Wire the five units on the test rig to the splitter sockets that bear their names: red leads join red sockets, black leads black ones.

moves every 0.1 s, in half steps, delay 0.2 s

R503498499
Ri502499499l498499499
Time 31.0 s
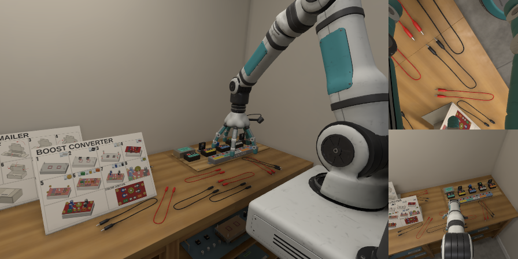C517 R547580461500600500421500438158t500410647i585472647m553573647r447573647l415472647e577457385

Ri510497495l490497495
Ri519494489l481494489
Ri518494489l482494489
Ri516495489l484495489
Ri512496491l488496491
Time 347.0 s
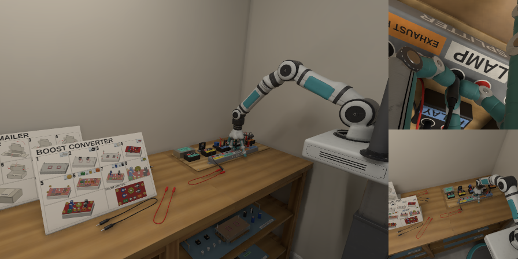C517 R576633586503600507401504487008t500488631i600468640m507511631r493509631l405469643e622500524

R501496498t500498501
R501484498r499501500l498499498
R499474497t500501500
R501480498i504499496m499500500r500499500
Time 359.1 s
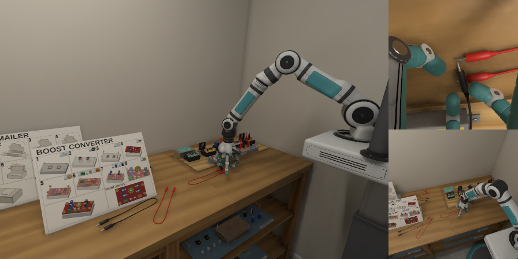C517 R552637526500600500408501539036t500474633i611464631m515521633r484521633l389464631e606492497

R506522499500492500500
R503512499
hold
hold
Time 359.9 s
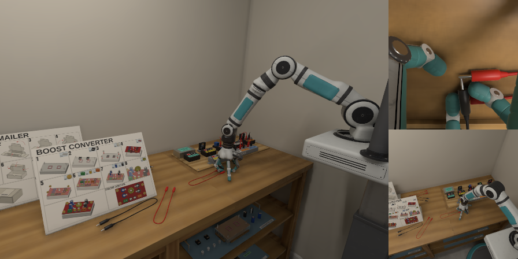C517 R552644526501600500404501530035t500475633i611464631m515521633r485520633l389464631e604497499

Ri495502504l506502505
Rt500503499i494502505m498498499r502498499l506502505
Ri495501504r502498499l506502504
Ri494502505l506502505
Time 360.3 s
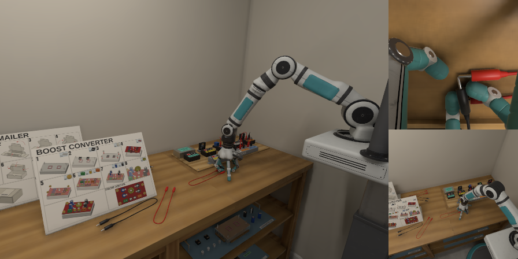C517 R552644526501600500404501530028t500478631i607465634m514518632r486518632l392465634e604497499

Rt500501500m498499499l506502504
Rt500501500i497501502m498499499r502499499l506502504
Rl504501503
Rl506502504
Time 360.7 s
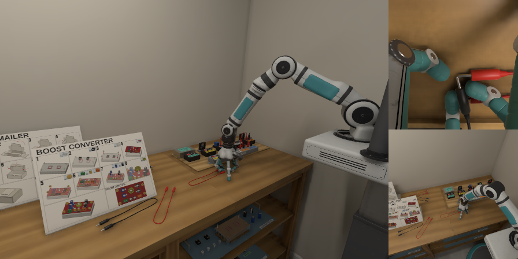C517 R552644526501600500404501530025t500480631i604466637m513517632r487516631l396466637e604497499

Rt500498502i508497493m499501501r501501501l495498496
R503502499501500503500i509497492r501501502l492498494
Ri510497491m499501502l491497493
Ri508497492l492497493
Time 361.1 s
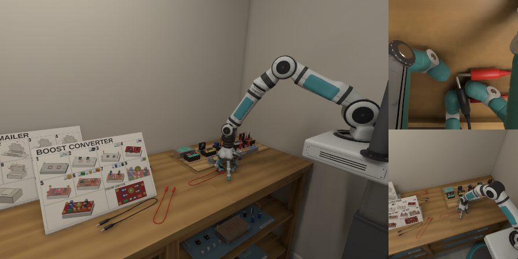C517 R552643526501600500404501530026t500480632i604466637m513517632r487517632l396466636e604497499

Ri508498493m498500500
R506496499i505498495l498499498
R514494497i504499496r502500499
R527492496m498500499
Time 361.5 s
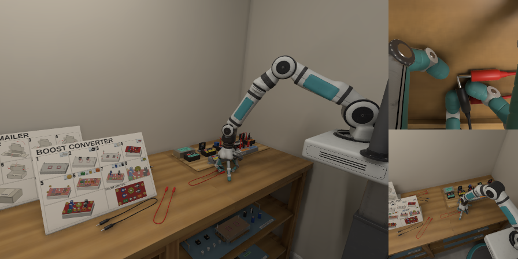C517 R552644526500600500404500530027t500479633i611464631m513517634r487518634l387463629e604497499

R548494494i503499497
R563496492m497500499
R569496491r502499499
R572496491m497499499
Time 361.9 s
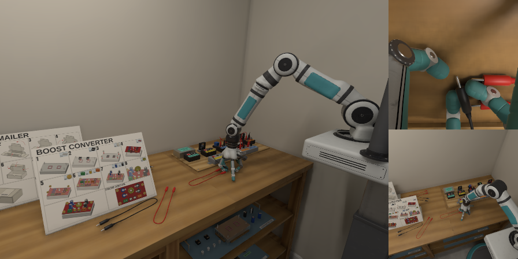C517 R559643526500600500404500530027t500479633i611464631m513517633r487518633l387463629e606494499

R572498491
R570498489
R567500490m498500499
R558500493
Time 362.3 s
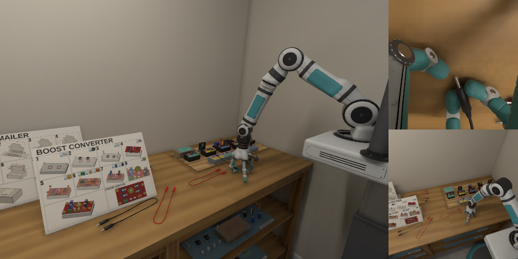C517 R574643524499600500404500530027t500479633i612464630m512517633r487518633l387463629e611488500

R539502495m498500498r503499498
R521500497t500497500m499502498r501501498
R508500498t500495500m501505499r500503499
Rm502505499r499504499
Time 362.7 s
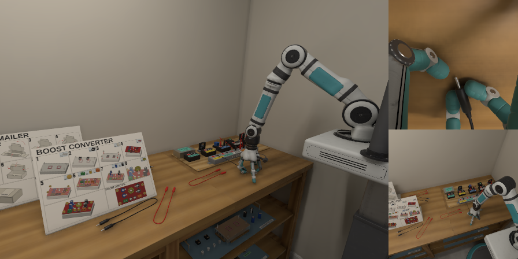C517 R584643522500600500404500530027t500479633i612464630m512517632r487517633l387463629e614485502

Rm502505500r499504500
hold
Rm501501501r499501501
Rm501499501
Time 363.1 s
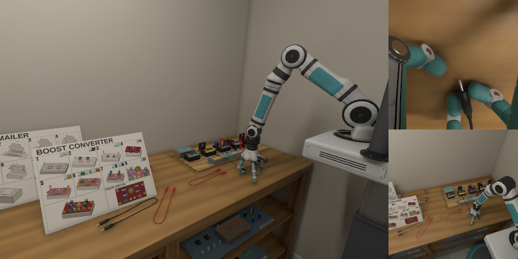C517 R584643522500600500404500530036t500474633i612464630m515522632r486521632l387463629e614485502

Rm500498501
Rr499499500
hold
Rr500499500
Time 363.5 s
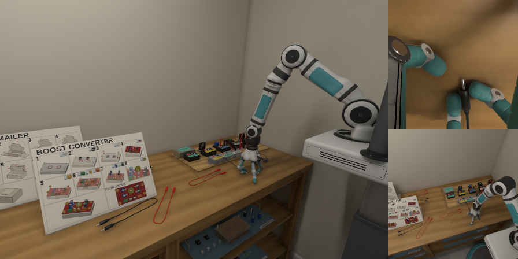C517 R584643522500600500404500530037t500474633i612464630m515522633r485522633l387463629e614485502

hold
R503486499
R503470499
R503460499
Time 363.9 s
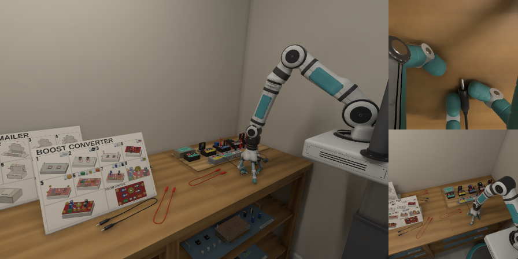C517 R584643522500600500404500530036t500474633i612464630m515521633r485521633l387463629e614485502

R503460499
R503472499
R503486499
hold
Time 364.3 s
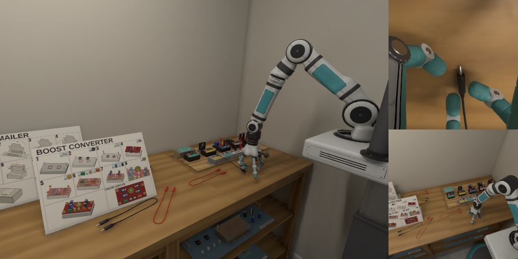C517 R584636522500600500404500530036t500474633i612464630m515521633r485521633l387463629e618480499

hold
R499498502500486500500t500501500i501500499m500499500
R495498504500468500500t500504500m498496500r503497500
R489496509501444498500t500505500m497496500r503496500
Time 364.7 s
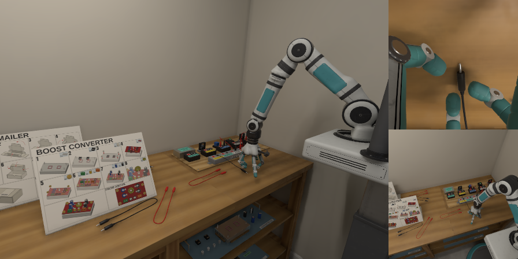C517 R584635522500600500404500529036t500474633i612464630m515521633r485521633l387463629e619479499

R483496510501424498500t500505500m497496500r503496500
R483496510501414498500t500500499m499499500r500499500
R483500510500418500500t500502498i500500499m498498498r501498498l502501502
R489502509498438499500t500501500i502499498m499499500r501499500l500501500
